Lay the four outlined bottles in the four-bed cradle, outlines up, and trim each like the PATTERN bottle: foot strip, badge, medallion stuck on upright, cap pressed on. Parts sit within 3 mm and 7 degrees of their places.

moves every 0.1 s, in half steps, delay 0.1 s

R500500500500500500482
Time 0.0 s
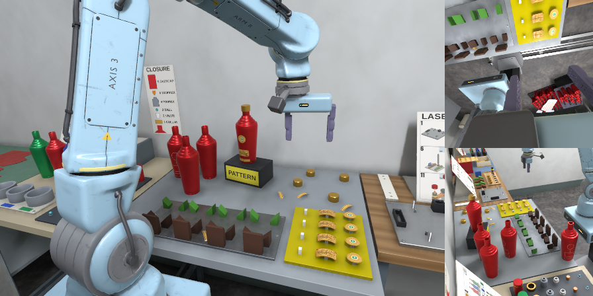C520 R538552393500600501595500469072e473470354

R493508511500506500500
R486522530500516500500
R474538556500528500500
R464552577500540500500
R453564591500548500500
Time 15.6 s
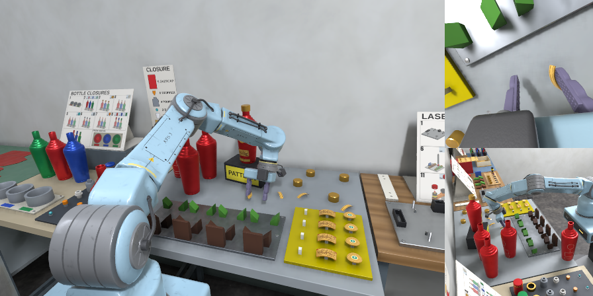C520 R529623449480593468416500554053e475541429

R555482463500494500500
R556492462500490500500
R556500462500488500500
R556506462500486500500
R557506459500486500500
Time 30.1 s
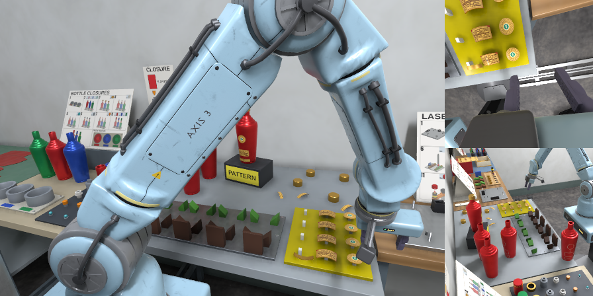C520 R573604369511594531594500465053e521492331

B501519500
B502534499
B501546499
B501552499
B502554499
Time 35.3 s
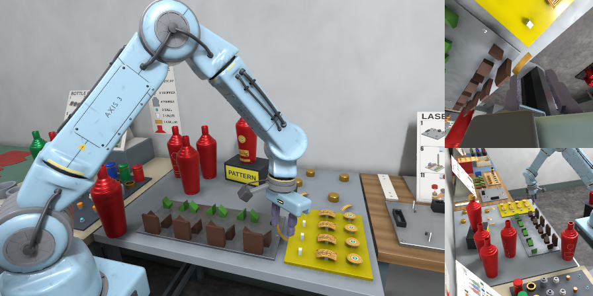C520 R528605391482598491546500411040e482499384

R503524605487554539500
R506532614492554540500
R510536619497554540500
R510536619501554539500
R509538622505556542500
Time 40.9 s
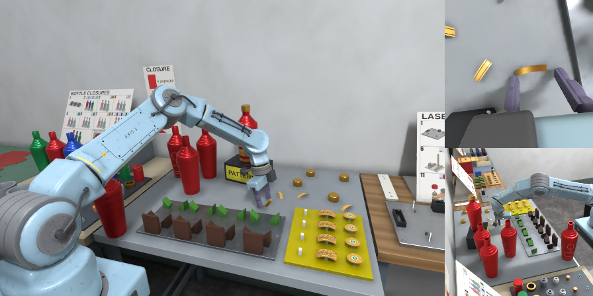C520 R533627456517598488442500418053e460536433

hold
hold
R500506500505500497500
R500508500510500494500
R500504500508500495500
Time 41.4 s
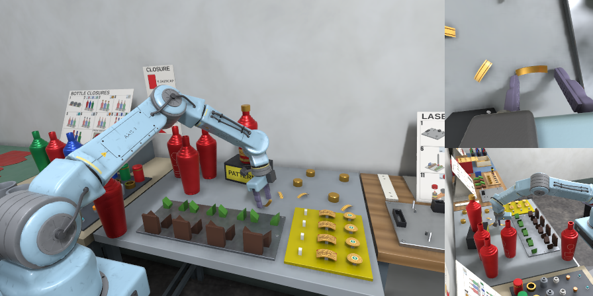C520 R533628456520598491442504418053e460535433

hold
hold
hold
R500500500500498500477
hold
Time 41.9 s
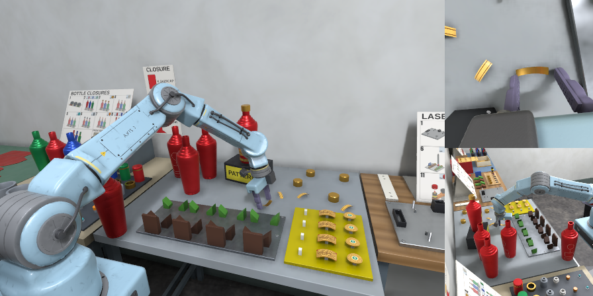C520 R533628457521598493442506418053e460535433

hold
hold
hold
hold
hold
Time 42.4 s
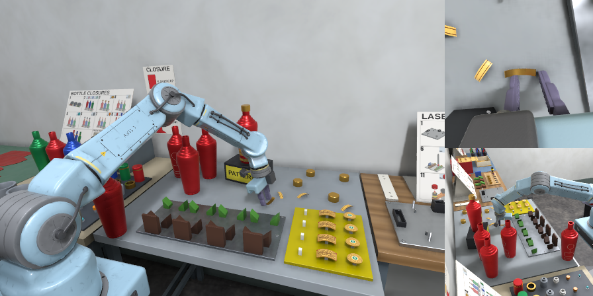C520 R533628456521598493443506418030e460534433

hold
hold
hold
hold
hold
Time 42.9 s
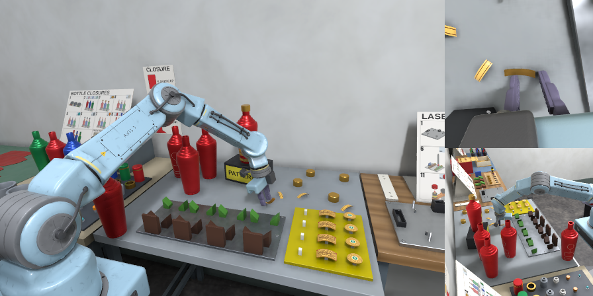C520 R533628456521598493443506418030e460534433

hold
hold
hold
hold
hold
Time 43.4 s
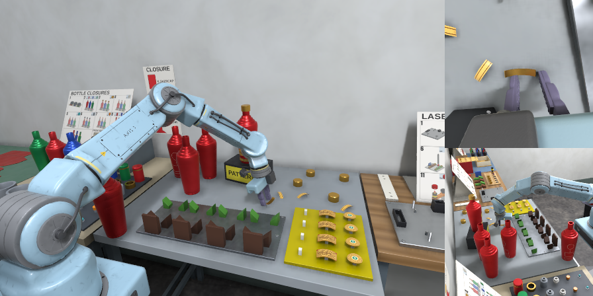C520 R533628456521598493443506418030e460534433

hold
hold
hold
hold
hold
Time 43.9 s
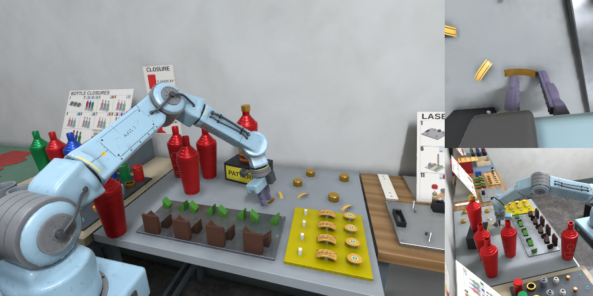C520 R533628456521598493443506418030e460534433

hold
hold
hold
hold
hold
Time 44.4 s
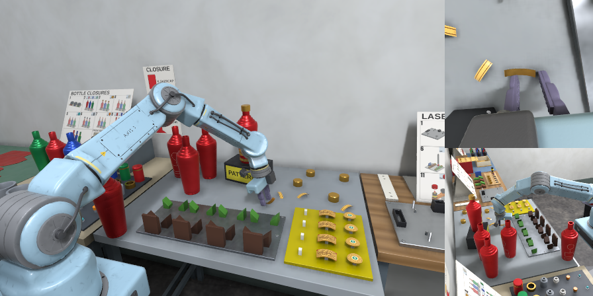C520 R533628456521598493443506418030e460534433

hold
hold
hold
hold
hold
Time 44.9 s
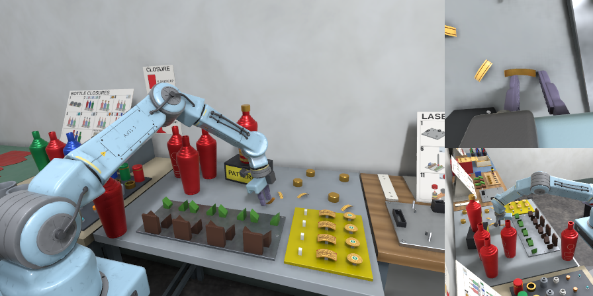C520 R533628456521598493443506418030e460534433

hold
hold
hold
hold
R499480498500494500525
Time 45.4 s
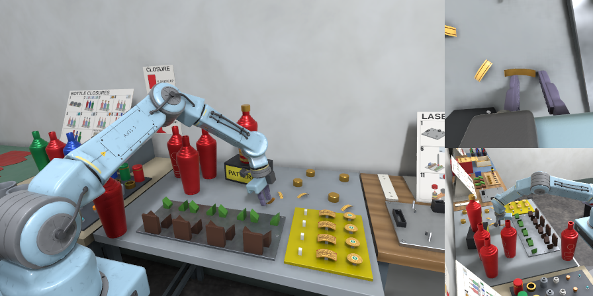C520 R533628456521598493443506418030e460534433

R501464497500484500500
R502470496499462498500
R504488495496442498500
R503494493498434497500
R501494494500432496500
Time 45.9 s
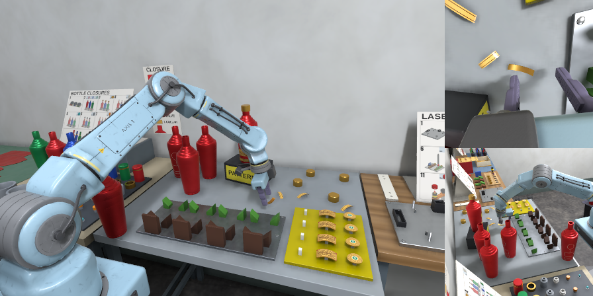C520 R534623455524597501480506402055e463524427

R501494494498434494500
R501496494498434494500
R501496494500434496500
R501494494501434497500
R500494496502432496500
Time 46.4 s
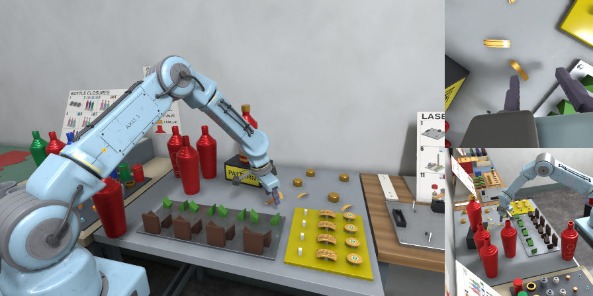C520 R534622454524596514536504407055e470517417

R500494493501432494500
R500494493502434496500
R498496494503434498500
R500496493505432497500
R498496494505434497500
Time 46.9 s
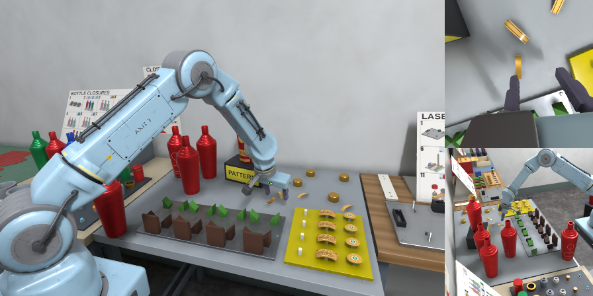C520 R534620452513595530588503453055e488513396

R497494492505434497500
R497494492503434498500
R497496492504432500500
R497496492506432501500
R498496489506434501500
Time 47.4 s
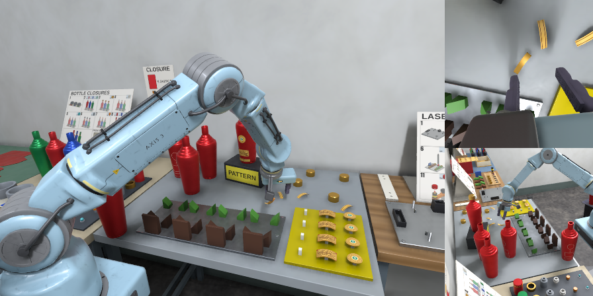C520 R533618450493593536599502516055e500519381

R498496489506434501500
R498496489506434501500
R498498489506438501500
R497512492504454502500
R498524494501474502500
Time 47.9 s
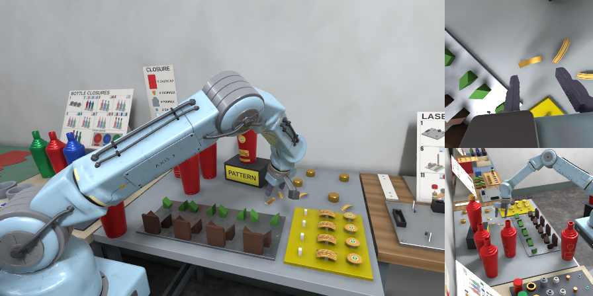C520 R532618448474592531576500564055e506527375

R499520498501488502500
hold
hold
hold
R493516507
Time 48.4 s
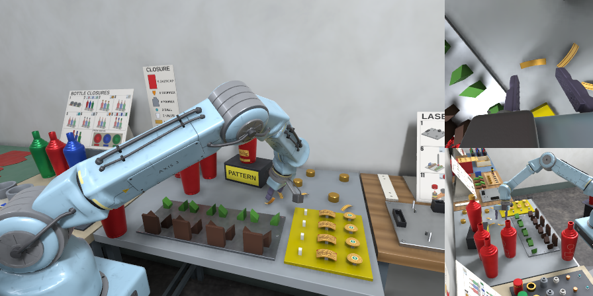C520 R532621447471591529571500571055e508531375

R488530515499502498500
R486534516
R490528511
R497520507
R502510506500500500485
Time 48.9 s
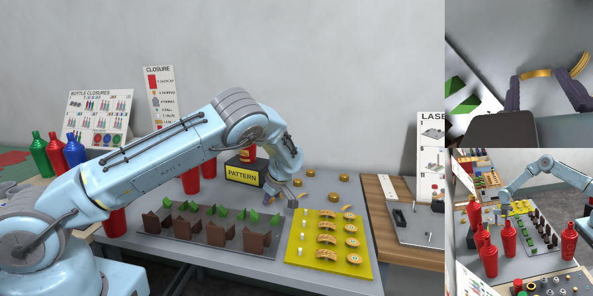C520 R530628450472591529571500570055e508535378

hold
R500502500
hold
hold
hold
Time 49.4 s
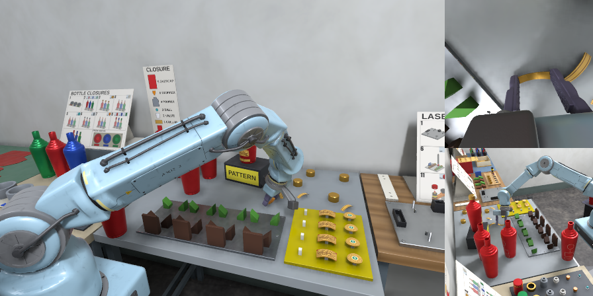C520 R530629451472591529571500570046e508536379

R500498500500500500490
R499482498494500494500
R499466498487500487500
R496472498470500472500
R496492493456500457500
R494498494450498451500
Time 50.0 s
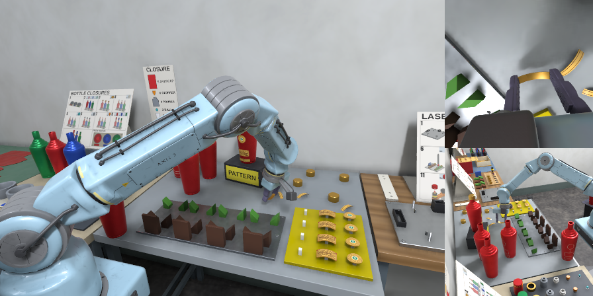C520 R529624450486598514572500570046e498524391

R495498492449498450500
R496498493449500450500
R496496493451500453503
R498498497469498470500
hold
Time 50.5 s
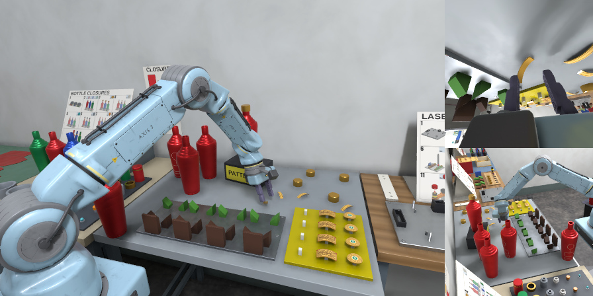C520 R528624448528591471571501570039e476522416

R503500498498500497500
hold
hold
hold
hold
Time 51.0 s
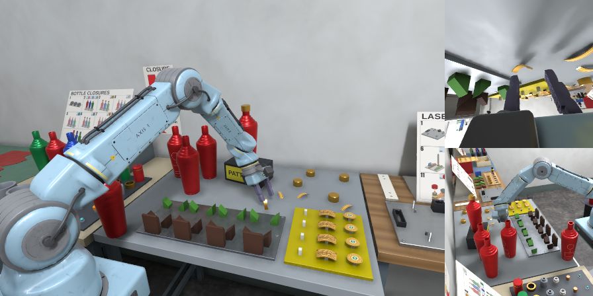C520 R528624448531590469571500570039e475522417

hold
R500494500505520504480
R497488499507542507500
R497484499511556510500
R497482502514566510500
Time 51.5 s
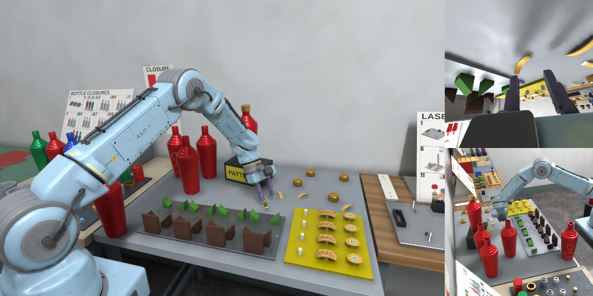C520 R528622448523592467581500558033e477523416

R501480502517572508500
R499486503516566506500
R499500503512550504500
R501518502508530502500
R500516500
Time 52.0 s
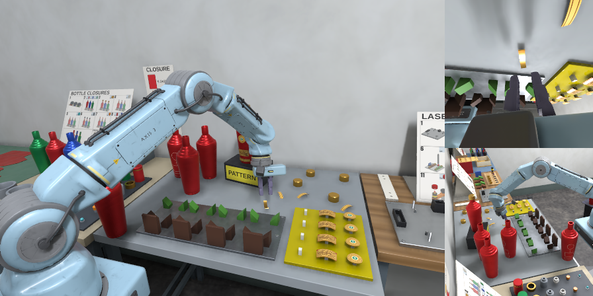C520 R528619449499597474600502503019e482524412

hold
R498500501500500500500
hold
hold
hold
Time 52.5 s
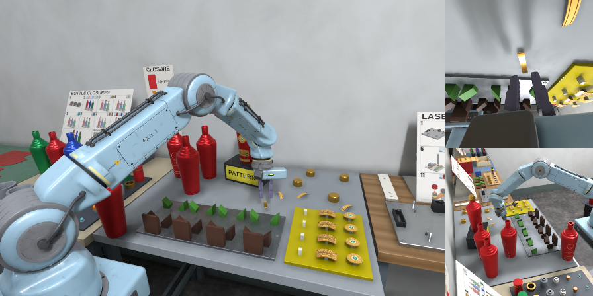C520 R528621449497597476600503498019e483526412

hold
hold
hold
hold
hold
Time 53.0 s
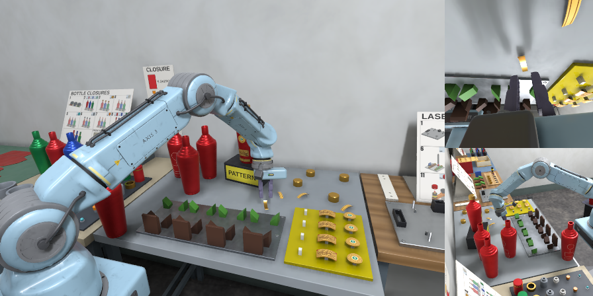C520 R528621449497597476600503498019e483526412

hold
hold
hold
hold
hold
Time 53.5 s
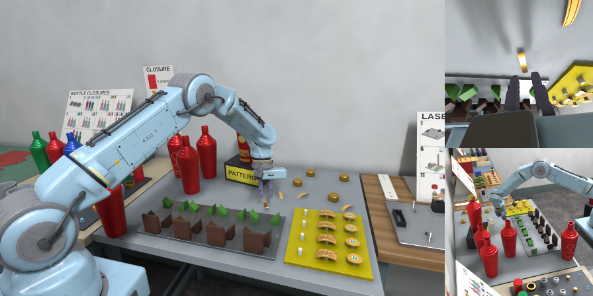C520 R528621449497597476600503498019e483526412

hold
hold
hold
R502516489519500497500e521478463
R502532480537500495500
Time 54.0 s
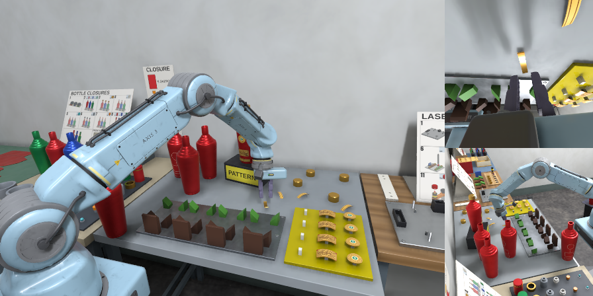C520 R528622449497597477600502498019e485524409

R503534479536500496500
R499536491524500497500
R502528496
R505516497504500500488
hold
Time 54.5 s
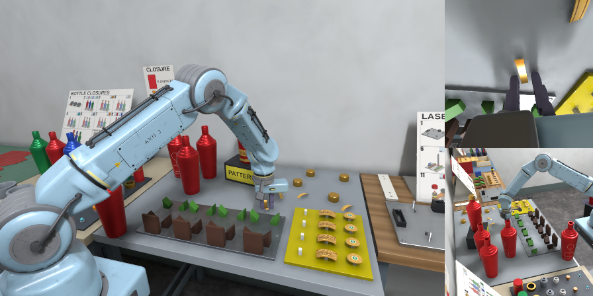C520 R528630445500600499600500498019e490522401

hold
hold
hold
hold
R502502499500502500500
R501486502500508500500
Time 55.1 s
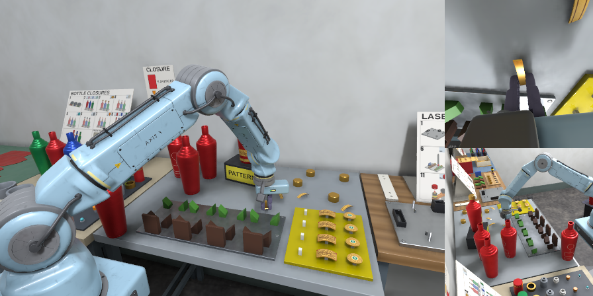C520 R528630445500600500600500498011e491522400

R502468503500518500500
R501472509500538500500
R502492511498556501500
R503500512498564501500
R501500513499566498500
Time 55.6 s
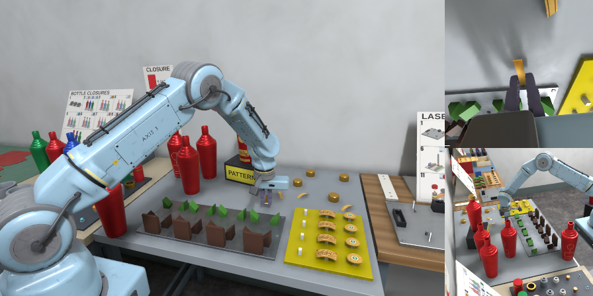C520 R529626447500600500596500471011e488520402

R501500513499566498500
R502500515500566500500
R503500512502568499500
R503500512502568499500
R503500512500566500500
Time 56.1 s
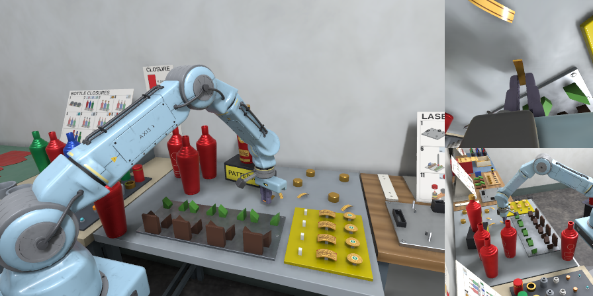C520 R530626451501600501553500415011e482522410

R504500514499566498500
R502500515499566498500
R501500513500566500500
R503502512500568500500
R503500512500568500500
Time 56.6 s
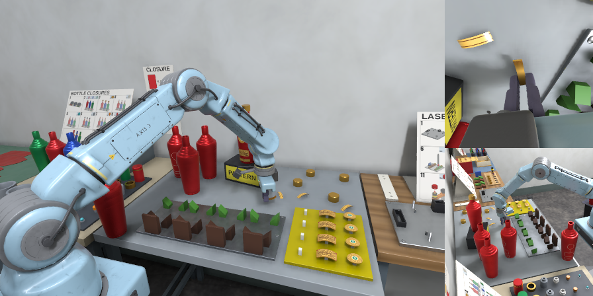C520 R530626454501600500499500400011e478524416

R501500513500566500500
R503500512499566498500
R501500513499566498500
R501500513500566500500
R503502512500568500500
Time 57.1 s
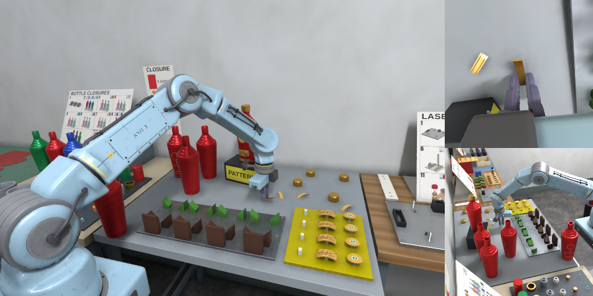C520 R531625458501600499434500425011e472530424

R504502514500568500500
R501500513499568498500
R501500513499566498500
R503500512500566500500
R503500512500566500500
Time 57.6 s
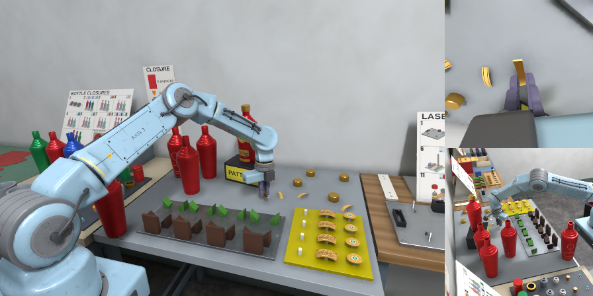C520 R532626461500600498404500474011e469535428

R503500512500566500500
R502500515499566498500
R503502512499562498500
R502504511500554500500
R502514506500536500500
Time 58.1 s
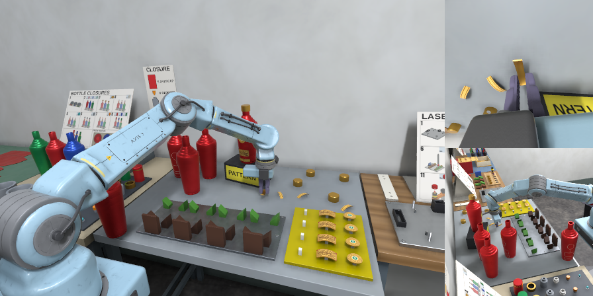C520 R532626465499600498408500540011e467543432

R499526503500518500500
R498524501
R500514500
hold
R500504500500500500500
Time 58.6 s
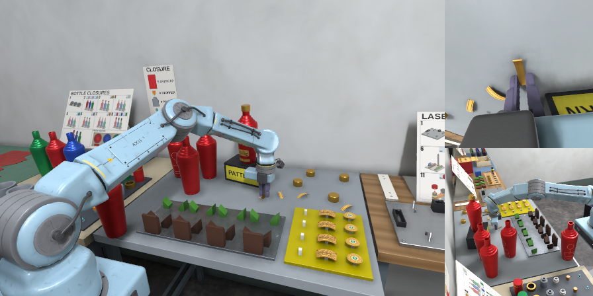C520 R532630466498600498414500551011e467546433

hold
hold
R500504500500500500510
R500504500500500500508
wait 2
R502502499
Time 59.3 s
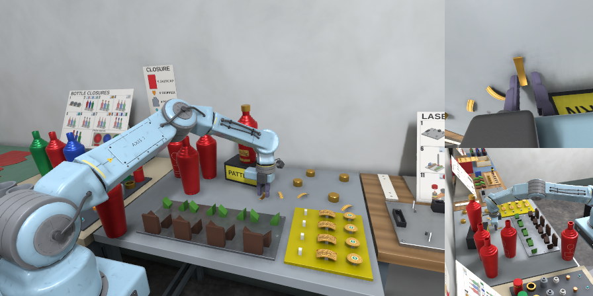C520 R532630466499600498414500552019e467546433

R505500497
R505488497500498500536
R501466497498494501500
R492448491494478502500
R484442482489454505500
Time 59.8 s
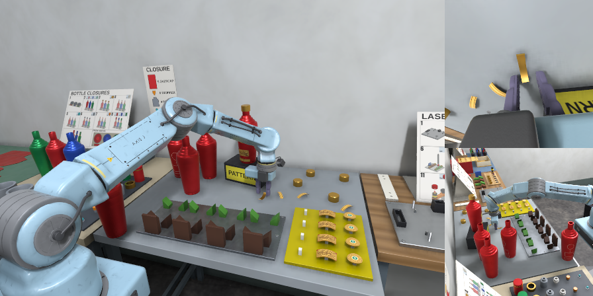C520 R533627465498600498413500550032e467544432

R478442476487440506500
R477444475484436505500
R479450478482436502500
R484458486483436499500
R488472496483434499500
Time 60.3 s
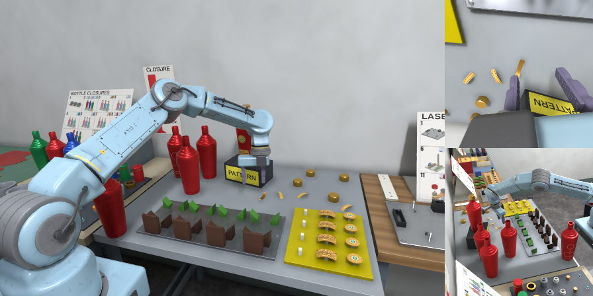C520 R528612459500599484400500500055e462531431

R493488504483434496500
R504506517484436494500
R507522529486436492500
R512536537486436490500
R515540542488436489500
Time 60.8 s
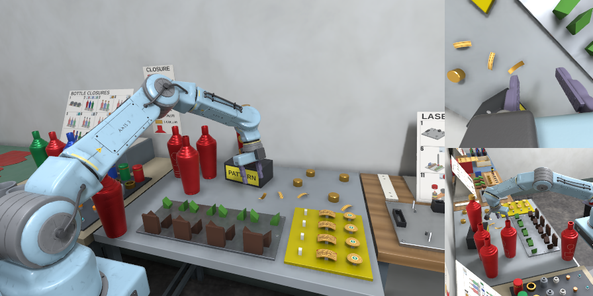C520 R527610462518595475419500441055e456529432

R513546539491448489500
R508544523496468493500
R502534511498486497500
hold
R501504502
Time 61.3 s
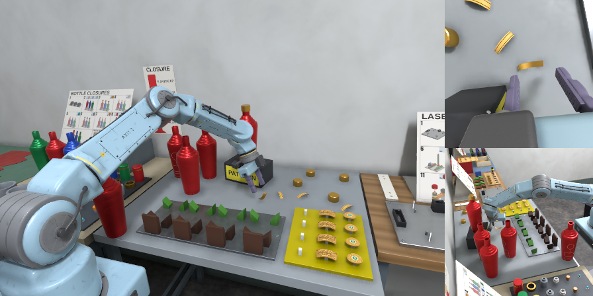C520 R530621470534591479448500414055e455537436

hold
hold
hold
hold
hold
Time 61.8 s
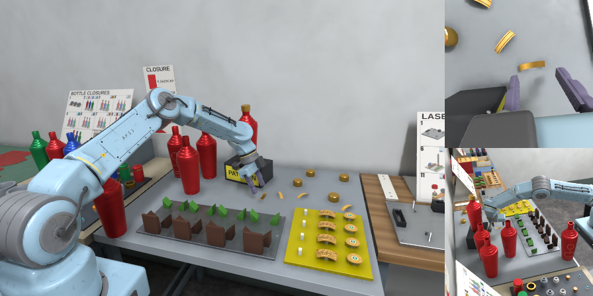C520 R530622470535591479448500415055e455538436

hold
R507516496500502500500
R513530494500504500500
R515532493
R511526495
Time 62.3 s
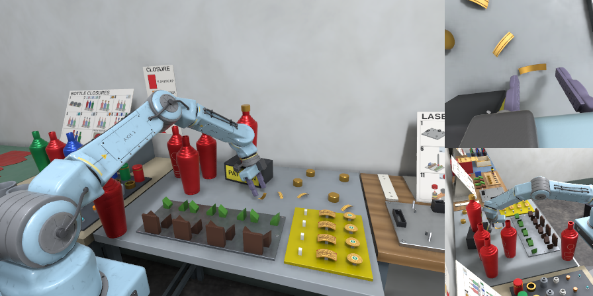C520 R531625469534591478447500415055e456540437

R506522494500502500500
R501510494500502500485
R500504496
hold
hold
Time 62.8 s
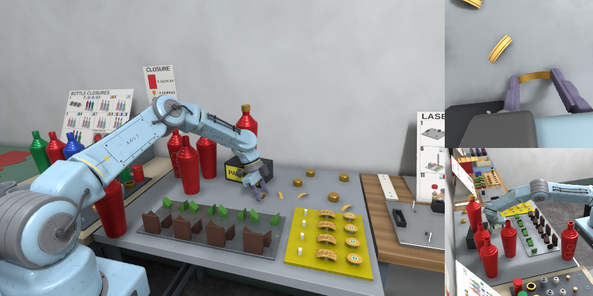C520 R533629468534591478446500416047e458543437

hold
hold
R500498500501500502490
R498482501506500506500
R498468501511500514500
R494476502521500534500
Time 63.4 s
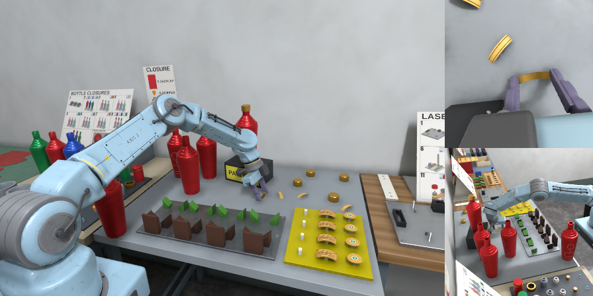C520 R532627468531593481446500416046e460539434

R490492504531500552500
R490498504538500559500
R490498504540500560500
R492498505541500561500
R490500504540498562500
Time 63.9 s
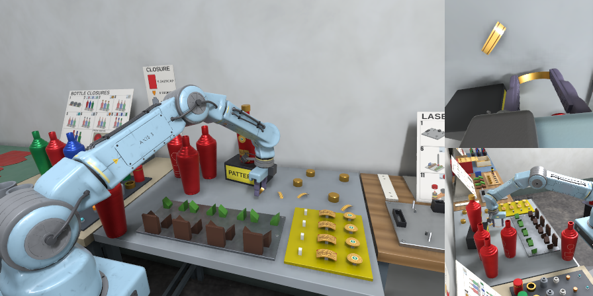C520 R530624469489599507446500416046e479535421

R489498505539498561500
R490498504540500560500
R492498503538502556500
R494502502533500552500
R495514503523500535500
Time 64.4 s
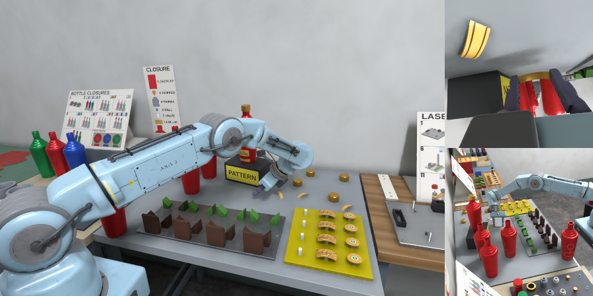C520 R528623470437567540446500416046e501559404

R497528502512500519500
R496524500505500508500
R500516500
hold
hold
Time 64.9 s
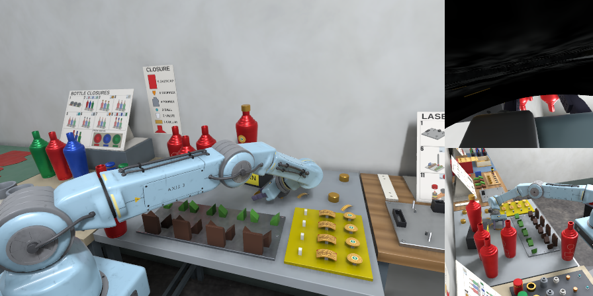C520 R527628470429554545446500416046e503569402

hold
R500502500500500500510
R500502500500500500509
hold
hold
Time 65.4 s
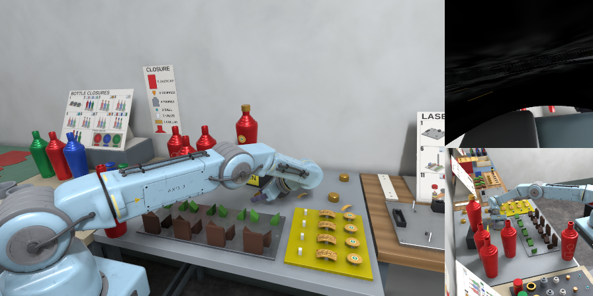C520 R527628470429554545446500416055e503569402

hold
R501498502
R502492503499500498500
R501478502496500493500
R500466496491500486500
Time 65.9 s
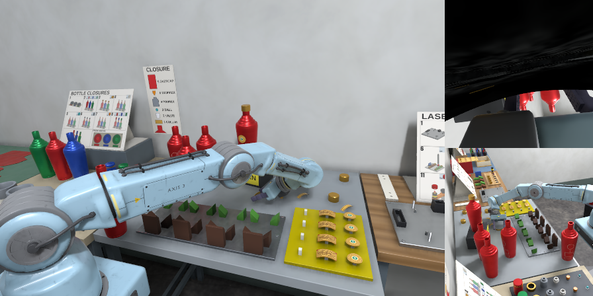C520 R527626471430556544446500416055e502566403

R496476486481500470500
R494496480469500451500
R494500475463500443500
R497500473462500444500
R499500472462500444500
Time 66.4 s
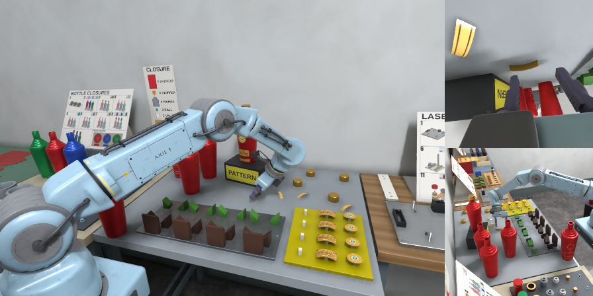C520 R526624465462589525446500416055e490536410

R498500475462498444500
R499496479462500444500
R499494487462500441500
R498490501462500441500
R499486517462500444500
